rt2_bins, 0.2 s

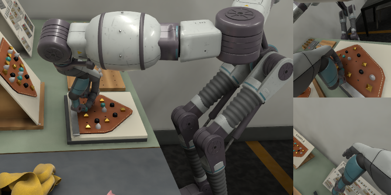R 773 -186 1200, 0 0 -100, 100 0 0, 119, tips 21 -14 152, 30 130 154, 6 130 155. L 723 318 809, 4 3 -100, 73 68 5, 0, tips 23 -43 134, 27 -70 136, 9 -55 79. Camera 1036 1355 1357, -40 -81 -42, -91 41 8

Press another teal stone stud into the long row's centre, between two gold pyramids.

0 128 128 128 128 128 128 0 128 128 128 128 128 128 128 128 128 128 128 122 128 128 128 254 128 128 128 128 128 128 128 128 128
